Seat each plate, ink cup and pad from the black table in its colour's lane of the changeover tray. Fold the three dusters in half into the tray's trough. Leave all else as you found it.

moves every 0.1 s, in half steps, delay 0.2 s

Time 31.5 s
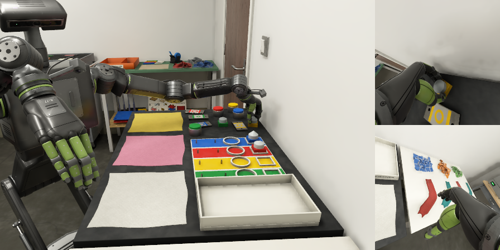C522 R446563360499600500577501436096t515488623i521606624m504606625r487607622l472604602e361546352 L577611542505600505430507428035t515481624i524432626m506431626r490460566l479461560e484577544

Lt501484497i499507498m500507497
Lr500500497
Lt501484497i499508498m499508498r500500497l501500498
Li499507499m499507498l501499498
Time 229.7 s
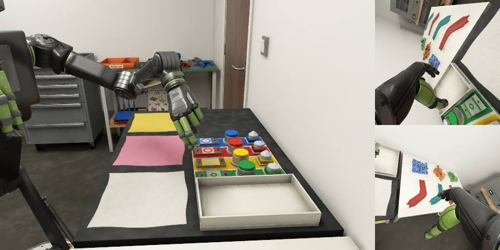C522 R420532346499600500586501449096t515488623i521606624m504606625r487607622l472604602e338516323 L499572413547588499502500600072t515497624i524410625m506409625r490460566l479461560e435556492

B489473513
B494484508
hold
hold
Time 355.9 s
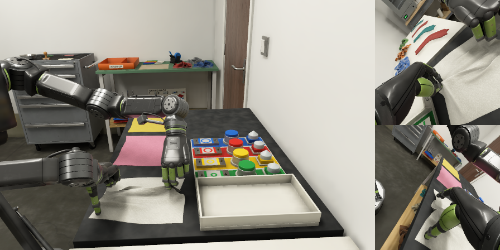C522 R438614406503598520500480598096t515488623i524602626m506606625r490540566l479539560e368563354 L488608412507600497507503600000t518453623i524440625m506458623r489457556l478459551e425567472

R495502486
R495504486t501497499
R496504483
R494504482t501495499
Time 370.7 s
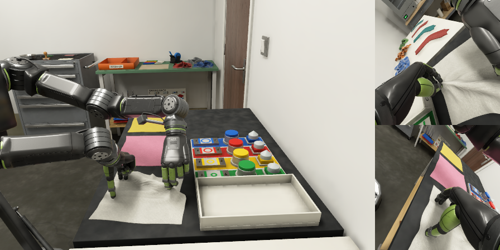C522 R445616424503600503511497599072t515493624i523580625m506580625r490540566l479539559e376559371 L488608412507600497507503600000t518453623i524440625m506458623r489457556l478459551e425567472

Ri500495500m500495500
Ri500495500m500495500
Rt500503501i500495500m500495500
Ri500495500m500495500
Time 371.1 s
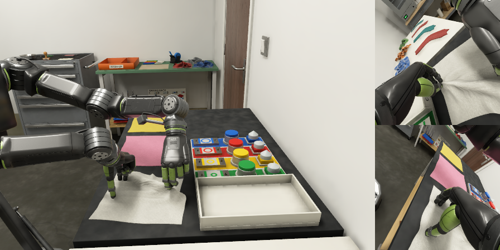C522 R445616424503600503511497599066t515493624i523574625m506574625r490540566l479539559e376559371 L488608412507600497507503600000t518453623i524440625m506458623r489457556l478459551e425567472

Ri500495500m500495500
Rt500502501i500495500m500495500
Ri500494500m500494500
Ri500494500m500494500
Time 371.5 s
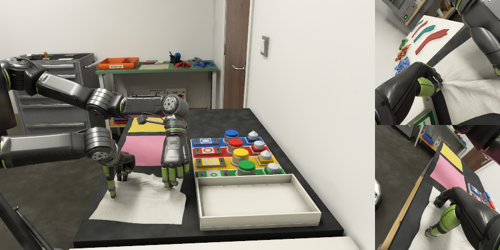C522 R445616424503600503511497599061t515493624i523569626m506569626r490540566l479539559e376559371 L488608412507600497507503600000t518453623i524440625m506458623r489457556l478459551e425567472

Rt500501501i500494500m500494500
Ri500494499m500494499
Ri500494500m500494500
Rt500499500i500494500m500495500
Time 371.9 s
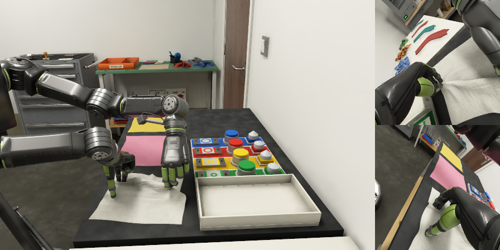C522 R445616425503600503511496599054t515493625i524562626m506562626r490540566l479539559e376559371 L488608412507600497507503600000t518453623i524440625m506458623r489457556l478459551e424567472

Ri500495500m500495500
R498502497i500494500m500494500
Ri500494500m500495500
Ri500494500m500495500
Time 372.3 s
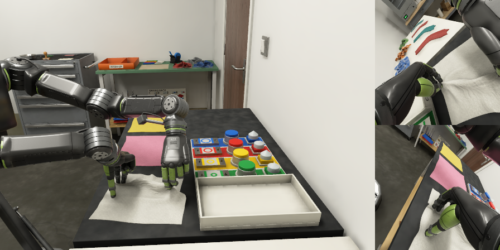C522 R445616425503600503511496599048t515493624i524556626m506555626r490540566l479539559e376559372 L488608412507600497507503600000t518453623i524440625m506458623r489457556l478459551e424567472

Ri500493499m500494500
Ri500494499m500494500
Rt500504501i499496499m500498499
Rt500510502i498496499m499497497r500500498l500500498
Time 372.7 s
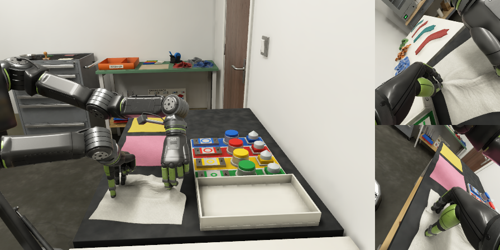C522 R445616425503600504510496599042t515492624i524549625m506549626r490540566l479539559e376559372 L488608412507600497507503600000t518453623i524440625m506458623r489457556l478459551e424567472

Rt500513502i498496499m499496497r500500497l501500497
hold
Rr500500497l501501497
Rr500500497
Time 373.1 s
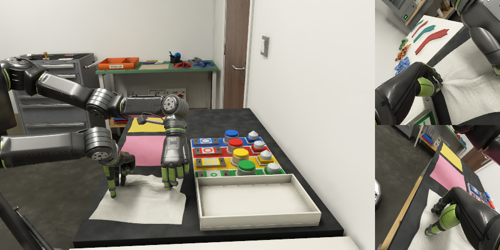C522 R445616424503600503511497599033t516496625i522544623m505545623r491540563l479539557e376559371 L488607412507600497507503600000t518453623i524440625m506458623r489457556l478459551e425567472

Rl500500498
Rr500500497l500500498
Rl500500498
Rr499501497l500501498
Rl500501498
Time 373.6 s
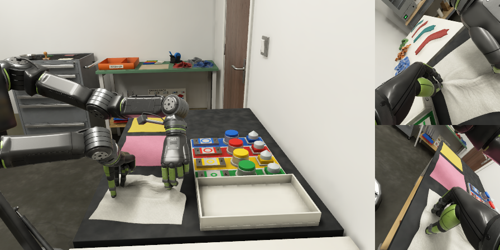C522 R445616424503600503511497599031t515497625i522543623m505545623r491540560l479540554e376559371 L488608412507600497507503600000t518453623i524440625m506458623r489457556l478459551e425567472

hold
Rr500501499l500501499
Rl500501499
Rr500501499
Rr500501499
hold
Rr500501499
hold
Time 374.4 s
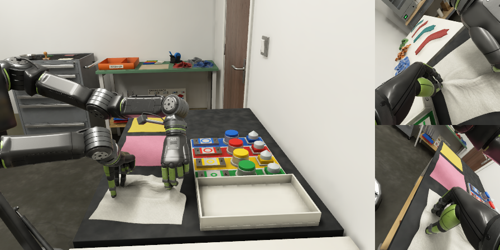C522 R445616424503600503511497599031t515497625i522543623m505545623r490543556l478542551e376559372 L488608412507600497507503600000t518453623i524440625m506458623r489457556l478459551e425567472

hold
hold
hold
hold
hold
R494502502
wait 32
R497500502
hold
hold
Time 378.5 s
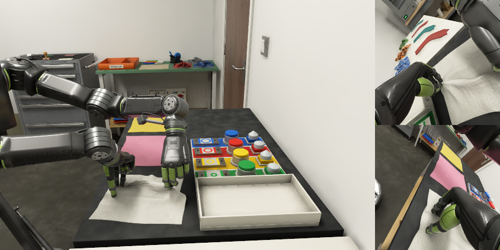C522 R445616424503600503511497599031t515498625i522543623m505545623r490543556l478542551e376559371 L488608412507600497507503600000t518453623i524440625m506458623r489457556l478459551e425567472

Rt500506501
hold
hold
R496502501
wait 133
R496500501
hold
hold
hold
hold
hold
hold
hold
hold
hold
hold
hold
hold
hold
R494498502
hold
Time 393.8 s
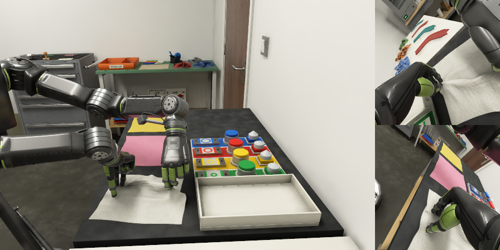C522 R445616424503600503511497599029t515500626i522543623m505545623r490543556l478542551e376559371 L488608412507600497507503600000t518453623i524440625m506458623r489457556l478459551e425567472

R496500501
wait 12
R496498501
hold
hold
hold
hold
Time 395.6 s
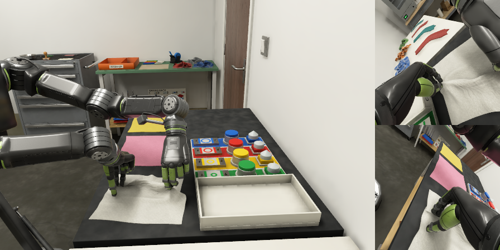C522 R445616424503600503511496599027t515502626i522543623m505545623r490543556l478542551e375559371 L488608412507600497507503600000t518453623i524440625m506458623r489457556l478459551e425567472

hold
R497500500
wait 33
R496500505
R497500510
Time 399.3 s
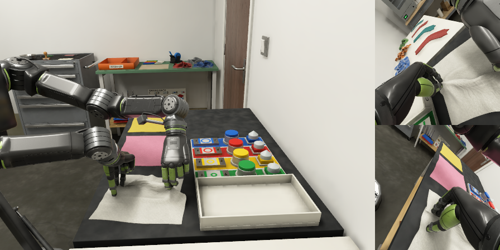C522 R445616424503600503511496599027t515502626i522543623m505545623r490543556l478542551e375559371 L488608412507600497507503600000t518453623i524440625m506459623r489457556l478459551e425567472

R499500513
R499500513
R496498498500500500500t500495499i502505502m501503502r500498510l501497509
Rt500499500i501503501m501501501r500498509l501497508
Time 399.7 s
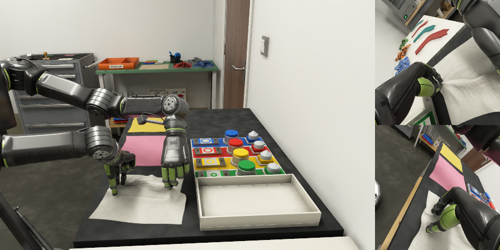C522 R445616426503600503511496599029t515500626i522543623m505545623r490543556l478542551e376559373 L488608412507600497507503600000t518453623i524440625m506459623r489457556l478459551e425567472

Rt500504500i501500500m500499499r500499505l501499504
Ri499497499r500500497l500500498
Rr500500497l501500497
Rt501504501m500499500r500500497l501500498
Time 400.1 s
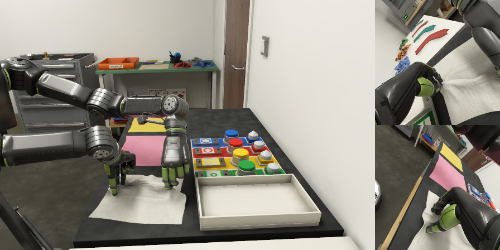C522 R445616425503600503511497599030t515500626i523546624m506545623r490541563l479539557e376559372 L488608412507600497507503600000t518453623i524440625m506459623r489457556l478459551e424567472

Rt501504500m500499500r500500497l501501498
Rt500497499i501503501m501502503r500500505l500500504
hold
Rt500497499
Rt500500499l500500502
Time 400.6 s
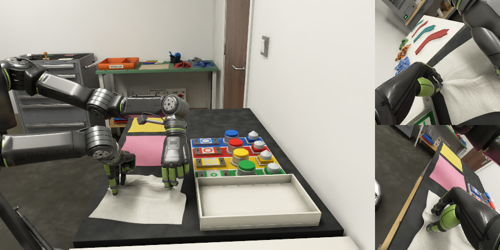C522 R445616425503600503511497599028t515502625i522544624m506545624r490540562l479539556e376559372 L488608412507600497507503600000t518453623i524440625m506459623r489457556l478459551e424567472

hold
Rt500503500
Rt500507500
Rt500508500
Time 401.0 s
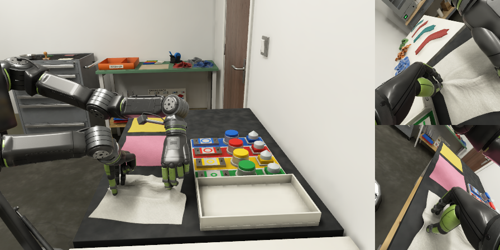C522 R445616425503600503511497599029t515501624i522544624m507546626r490541566l479539560e376559372 L488608412507600497507503600000t518453623i524440625m506459623r489457556l478459551e424567472

Rt500509500
Rt500515500
Rt500515500
Rt501514500
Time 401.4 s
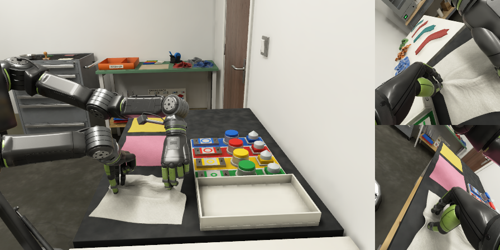C522 R445616425503600503511497599019t514511625i522544624m507546626r490541566l479539560e376559372 L488608412507600497507503600000t518453623i524440625m506459623r489457556l478459551e424567472

Rt501512500
Rt500510500
Rt500511500
Rt500510500
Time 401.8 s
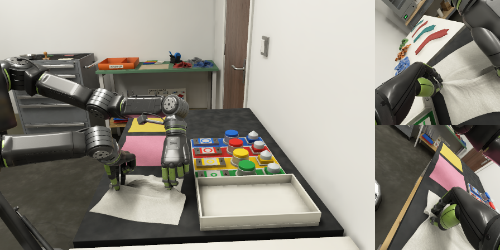C522 R445616425503600503511497599005t515525625i522544624m507546626r490541566l479539560e376559372 L488608412507600497507503600000t518453623i524440625m506459623r489457556l478459551e424567472

Rt500510500i501502501
R496498501t501509498i501500500m499498499
Rt501514496i499497499m499496497r500500498l500500498
Rt501515495i498495498m499495497r500500497
